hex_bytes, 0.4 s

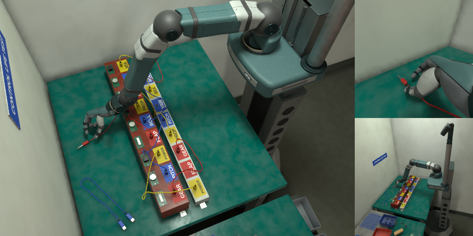R -355 1182 707, -29 74 -61, -88 5 48, 18, tips 15 24 124, 15 70 125, 6 44 74. Base. Camera 1226, 0 83 55, 100 0 0

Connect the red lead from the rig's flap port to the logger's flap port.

81681D83B800800800D13800800800800800800800800800800800800
